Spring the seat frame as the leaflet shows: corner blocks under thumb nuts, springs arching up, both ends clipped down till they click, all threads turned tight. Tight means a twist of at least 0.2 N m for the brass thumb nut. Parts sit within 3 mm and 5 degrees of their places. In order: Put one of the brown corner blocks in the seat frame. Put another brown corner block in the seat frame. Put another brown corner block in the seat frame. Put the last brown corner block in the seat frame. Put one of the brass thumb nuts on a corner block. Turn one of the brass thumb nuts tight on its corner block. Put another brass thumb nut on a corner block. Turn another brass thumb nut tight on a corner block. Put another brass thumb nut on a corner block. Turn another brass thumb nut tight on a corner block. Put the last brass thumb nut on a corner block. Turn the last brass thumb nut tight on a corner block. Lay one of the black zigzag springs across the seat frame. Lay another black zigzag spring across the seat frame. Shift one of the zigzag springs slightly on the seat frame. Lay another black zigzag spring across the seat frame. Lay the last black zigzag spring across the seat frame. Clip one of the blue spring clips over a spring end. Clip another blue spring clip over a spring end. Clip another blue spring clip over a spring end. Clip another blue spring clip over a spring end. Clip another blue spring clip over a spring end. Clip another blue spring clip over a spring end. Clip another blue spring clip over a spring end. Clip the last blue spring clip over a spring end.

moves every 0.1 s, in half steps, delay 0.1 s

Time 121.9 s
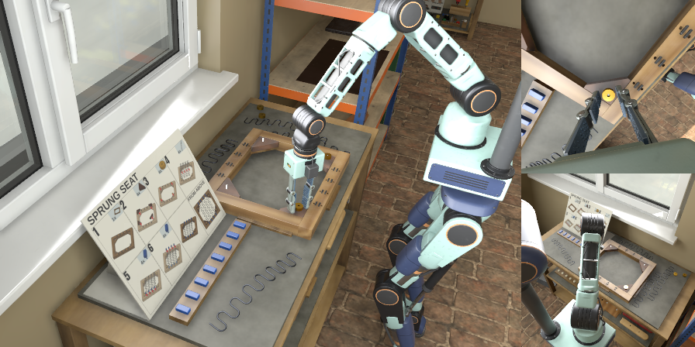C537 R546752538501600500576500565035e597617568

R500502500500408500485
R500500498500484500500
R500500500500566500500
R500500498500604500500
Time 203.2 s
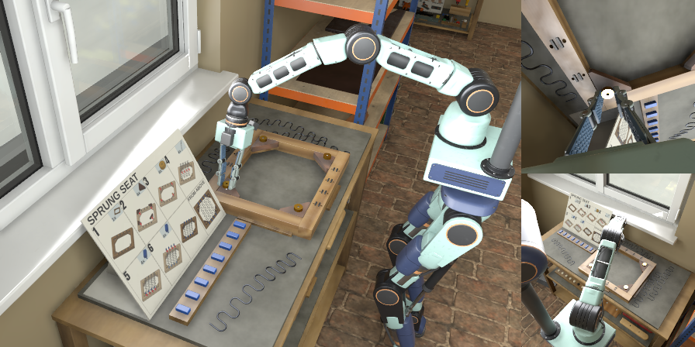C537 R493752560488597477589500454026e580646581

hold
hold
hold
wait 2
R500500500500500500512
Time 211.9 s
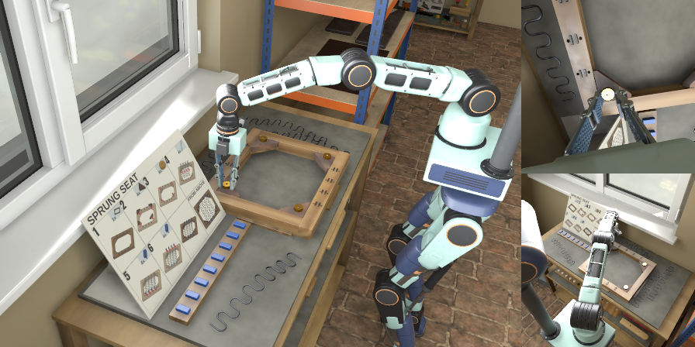C537 R492752560500600500587500452026e577659568

R502500500500610500500
R504500501500610500500
R504500501500608500500
R504500501500610498500
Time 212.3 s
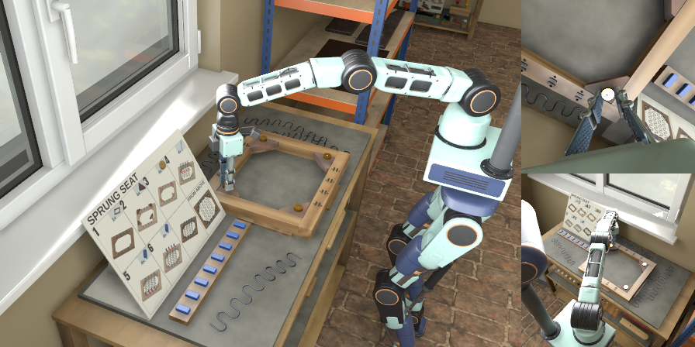C537 R492752560500600500523500403026e577659566

R504500499500610498500
R504500499500610500500
R504500499500610500500
R502500499500610498500
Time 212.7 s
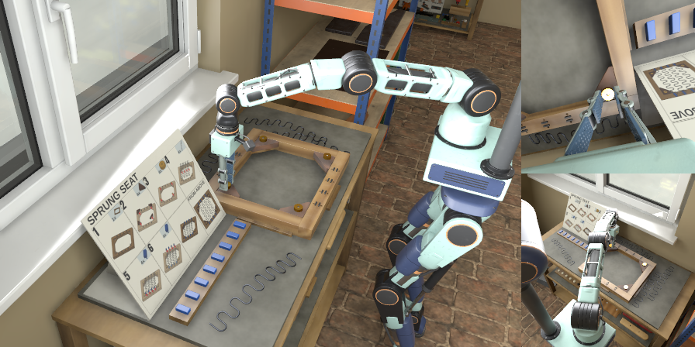C537 R492752560500600500452500412026e578659564

R503500497500608498500
R503500497500608500500
R503500497500610500500
R503500497500608500500
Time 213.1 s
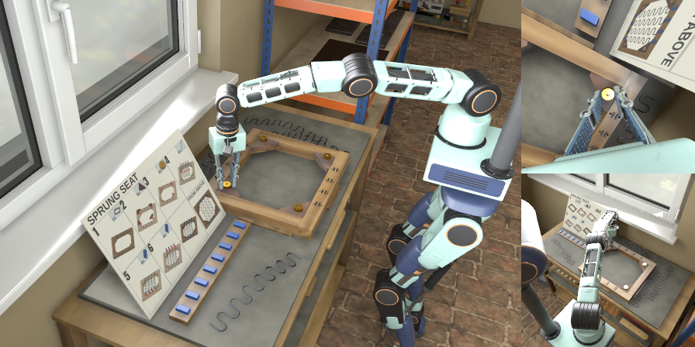C537 R492752560500600500403500477026e578660563

R501500496500608500500
R501500496500608500500
R501500496500604500500
R500500498500564500500
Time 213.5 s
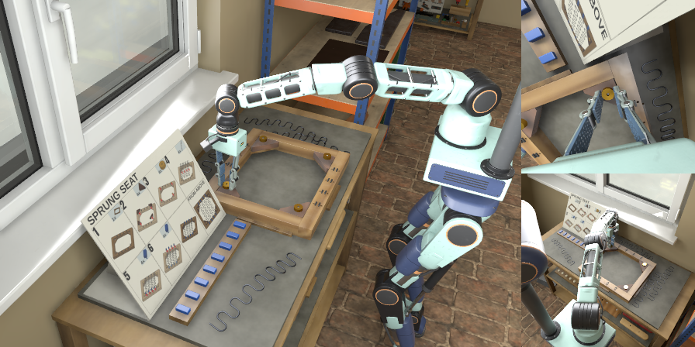C537 R493752560501600500423500564026e578661561

hold
hold
R500500498500500500500
R500500498500492500510
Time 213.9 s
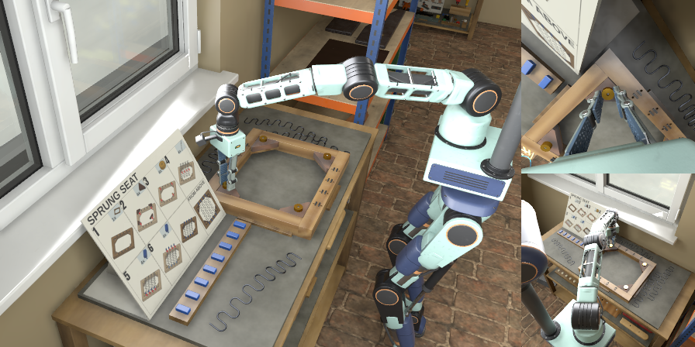C537 R493752560501600500437500577026e578661560

R500500498500454500509
R500500498500412500500
R500500502500394500500
R500500502500392500500
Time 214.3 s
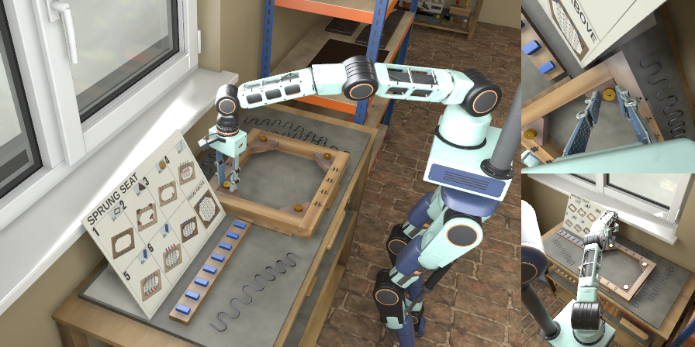C537 R493752559501600500414500551035e578661561

R500500502500390500500
R500500500500388500500
R500500500500392500500
R500500502500392500500
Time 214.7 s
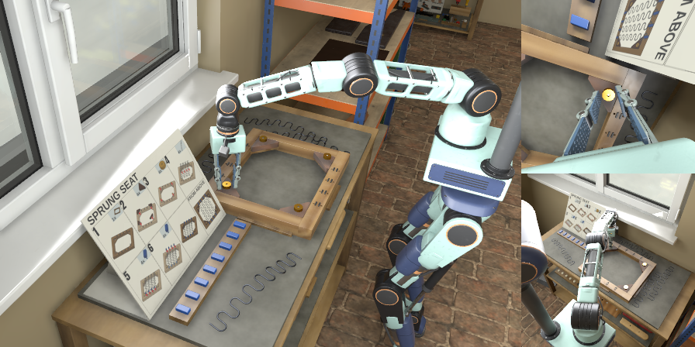C537 R493752560500600500404500471035e578660563

R500500502500390500500
R500500500500390498500
R500498500500388498500e499504504
R500500500500390500500
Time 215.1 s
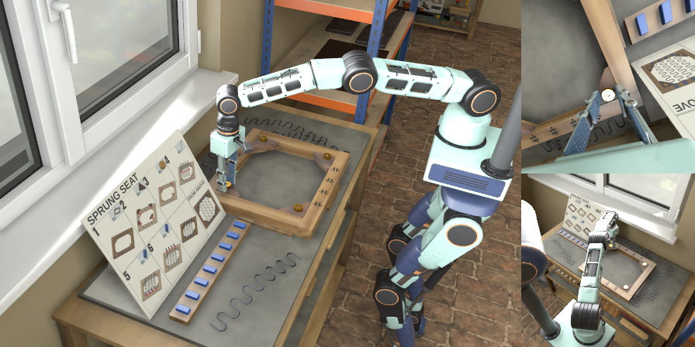C537 R493752560500600500457500410035e577659565

R500500498500392500500
R502500500500392498500
R500500500500392498500
R500500500498390500500
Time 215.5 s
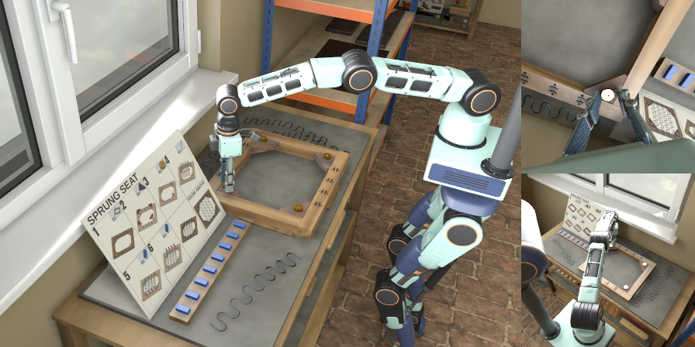C537 R493752560500600500538500408035e577659567

R500500500498390500500
R500500500500390500500
R500500500500392500500
R500500500500390500500
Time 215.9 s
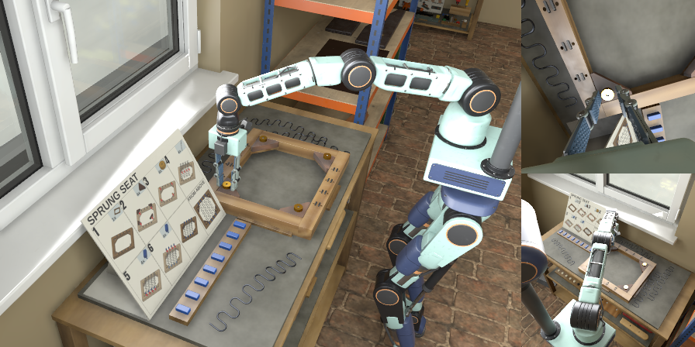C537 R493752560500600500594500467035e577659569

R500500502500390500500
R500502500500392500500
R500500500500392500500
R500500500500406500485
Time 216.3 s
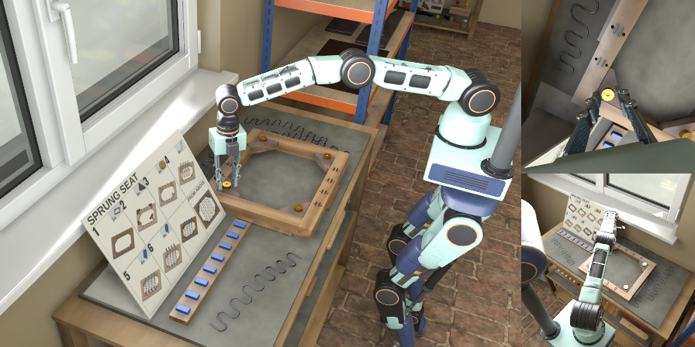C537 R493752560500600500588500548035e577659572

R500500500500482500500
R500500500500566500500
R500500500500602500500
R502500500500610500500
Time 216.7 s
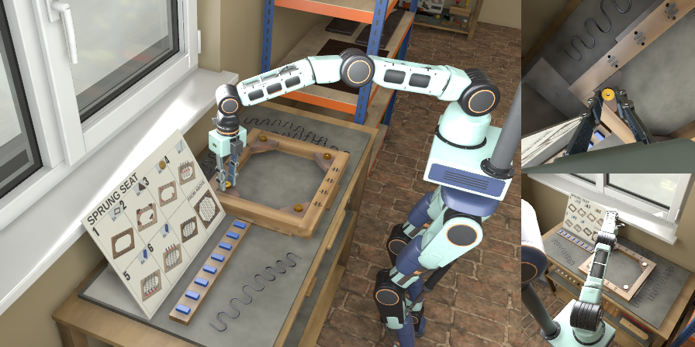C537 R493752560500600500585500552026e577659572

R502500500502612500493
R502500500502610500504
R502500500500608500500
R502500500500610500500
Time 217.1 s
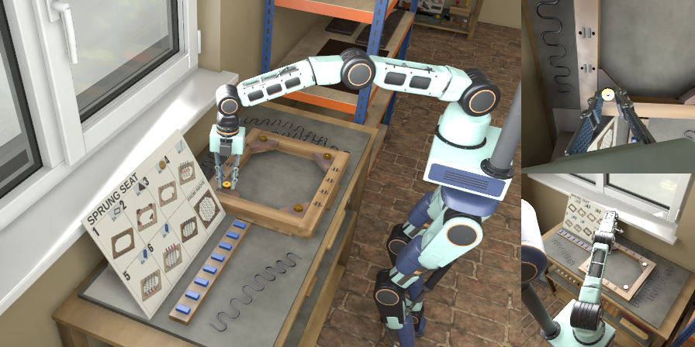C537 R493752560500600500596500471026e577659569

R502500500500610500500
R502500500500610500500
R502500500500610500500
R502500500500610498500
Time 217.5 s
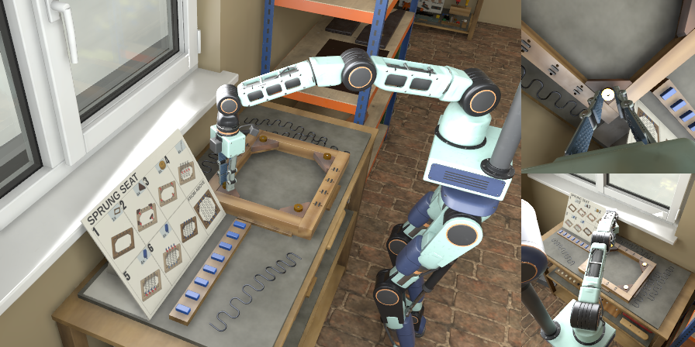C537 R492752560500600500552500415026e577658568

R502500499500608498500
R502500499500610500500
R502500499500610500500
R502500499500610500500
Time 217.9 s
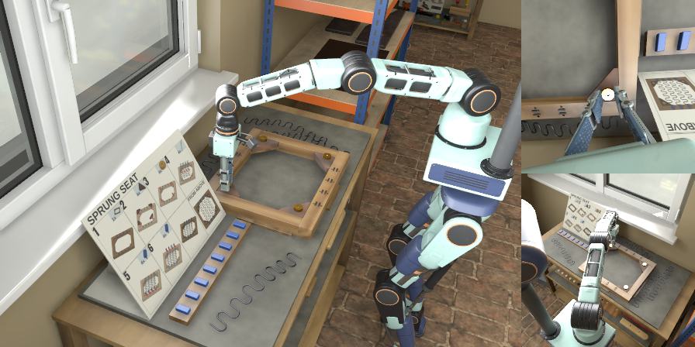C537 R492753560500600500471500404026e577659566

R502500499500608500500
R502500499500608500500
R502500499500608500500
R502500499500612500500
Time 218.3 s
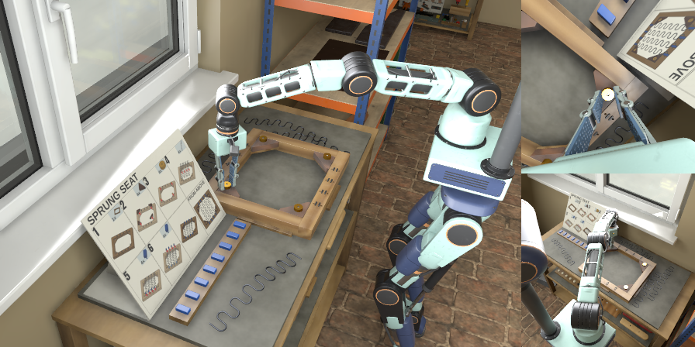C537 R492753560500600500410500457026e577660564

R502500499500610500500e501506480
R500500498500610500500
R500500498502610500500
R500500498502600500500
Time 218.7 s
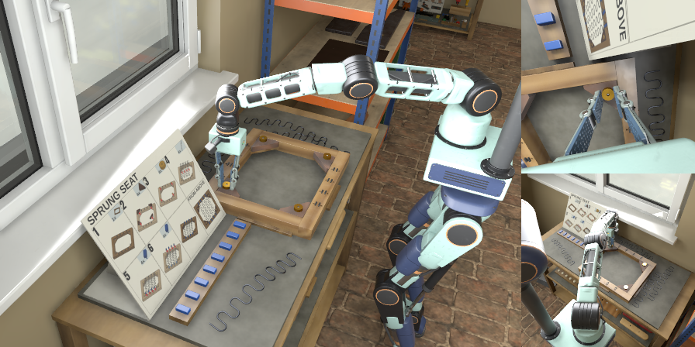C537 R493753560500600500412500548026e578661560

R500500498500562500500
R500500498500524500500
hold
hold
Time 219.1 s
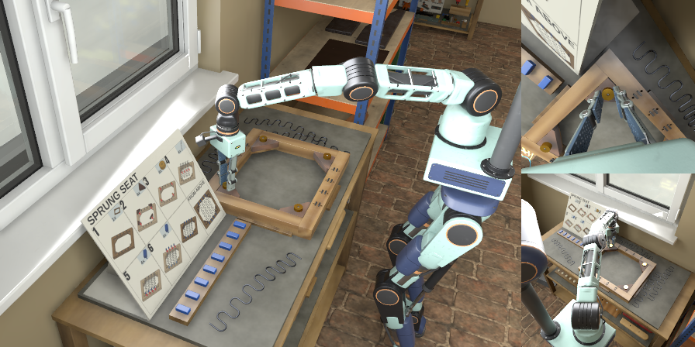C537 R493753560500600500437500578026e578661559

R500500498500452500510
R500500498500406500500
R500500500500392500500
R500498502500390500500
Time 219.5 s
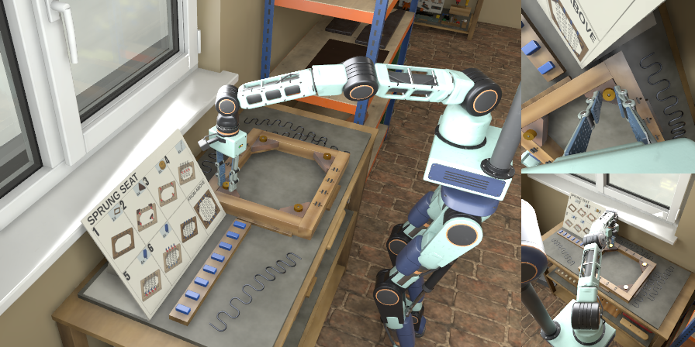C537 R493753560500600500414500551035e578661560

R500498502500390500500
R500500500500392500500
R500502500500390498500
R500500500500390498500
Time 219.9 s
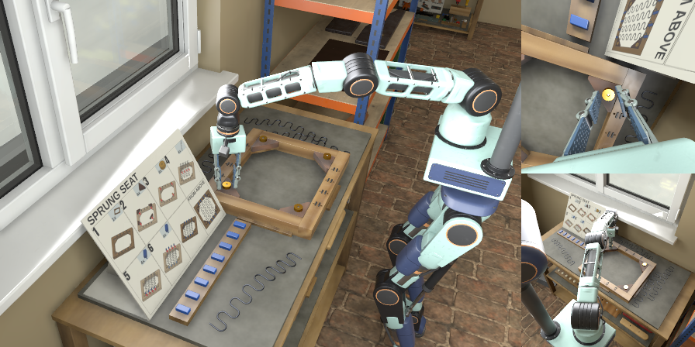C537 R493753560500600500408500461036e578660563

R500500502498390500500
R500500500498390500500
R502500500500392500500
R502500500500390500500
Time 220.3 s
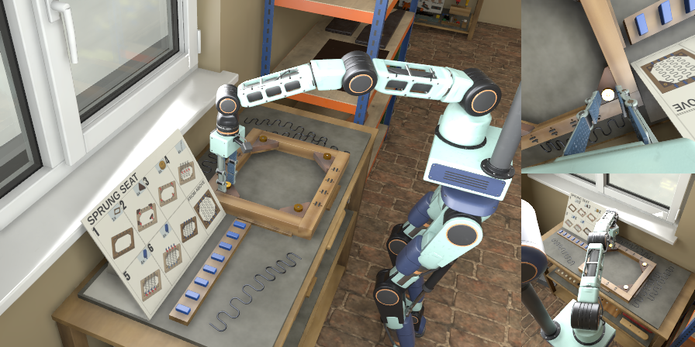C537 R493753560500600500457500410036e577660565

R500500500500390500500
R498500500500390500500
R500500500500392500500
R500500500500392500500
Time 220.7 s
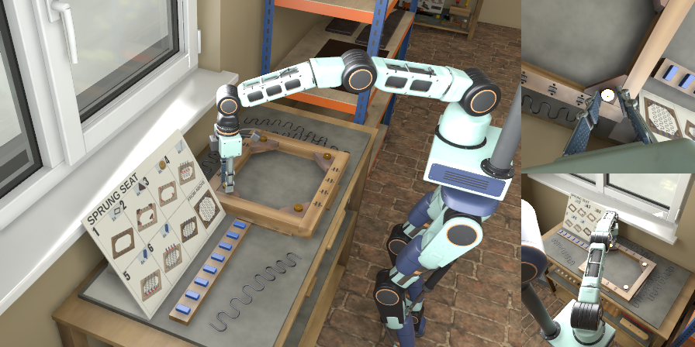C537 R493753560500600500539500408036e577659567

R500498500500390500500
R500500500500390500500
R500500500500390500500
R500500500500392500500
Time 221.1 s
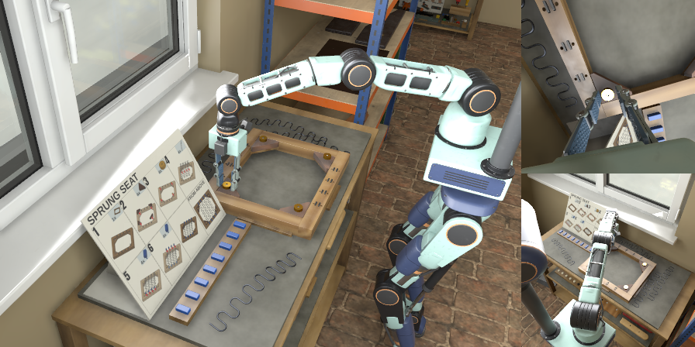C537 R493753560500600500594500467036e577659570

R500500500500390500500
R500500500500390500500
R500500500500392500500
R500500500500406500485
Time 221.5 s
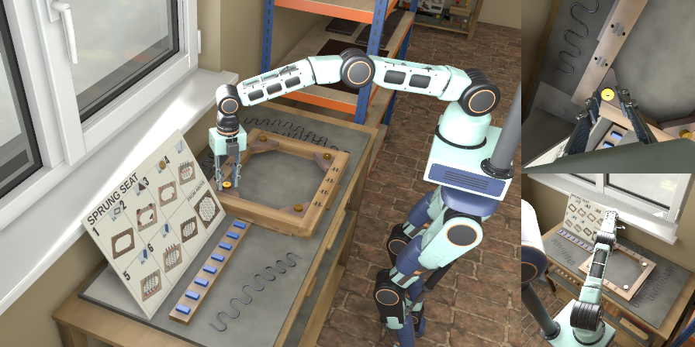C537 R493752560500600500582500557036e577659573

R500502500500484500500
R500502500500566500500
R500500500502604500500
R502500500500610500500
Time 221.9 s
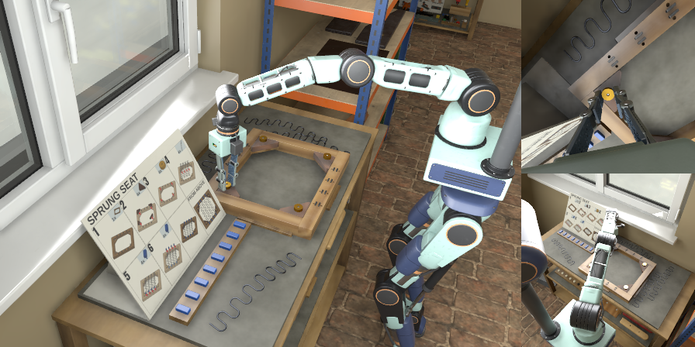C537 R493753560500600500586500551025e577659572

R502500500500608500495
R502500500500610500500
R502500500500610500500
R502500500500608498500
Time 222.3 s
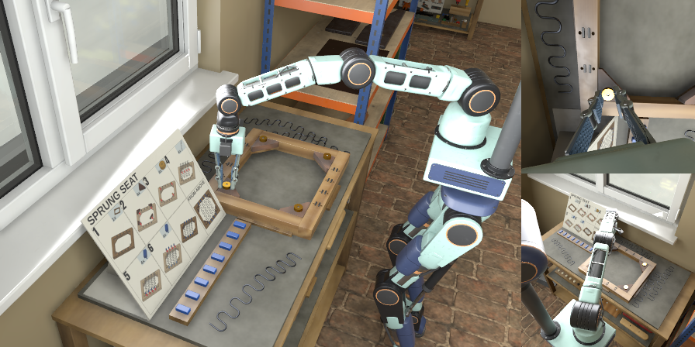C537 R493753560500600500598500481024e577659570

R502500500500610498500
R502500500500610500500
R502500500500610500500
R502500500500610500500e499504479
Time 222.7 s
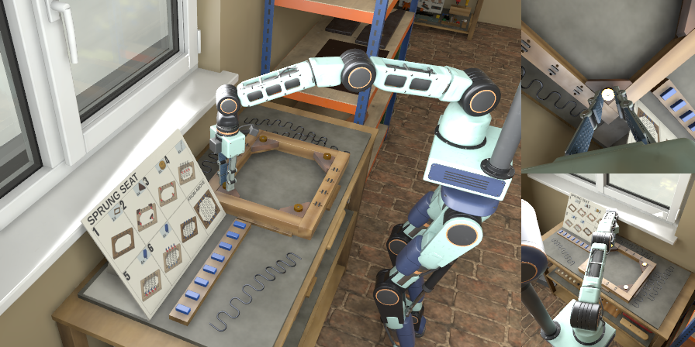C537 R492753560500600500543500410024e577659568

R502500499500610500500
R502500499500610498500
R502500499500610498500
R502500499500610500500
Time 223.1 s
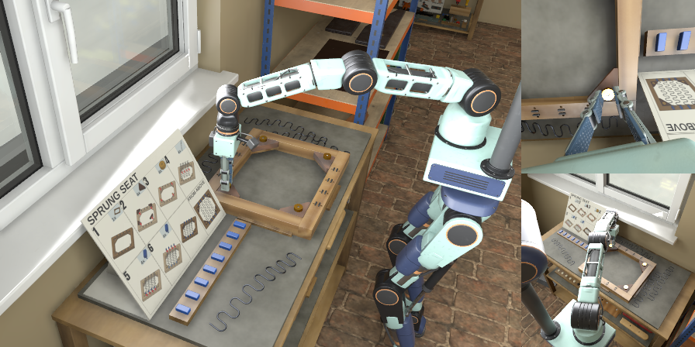C537 R492753560500600500471500404024e577660565

R502500499502610500500
R502500499500610500500
R502500499500608500500
R502500499500608500500
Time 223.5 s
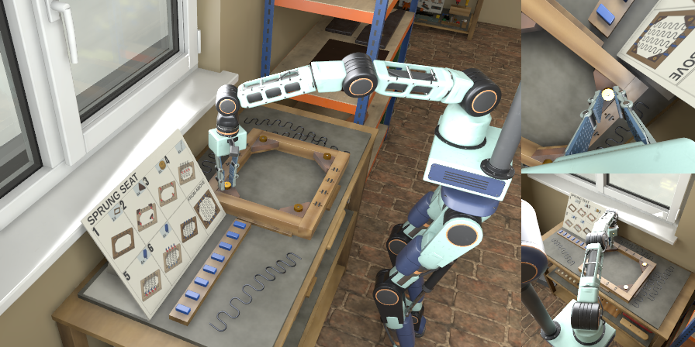C537 R493753560500600500409500458024e578660563

R502500499500608500500
R500500498500608500500
R500500498500610500500
R500500498500602500500
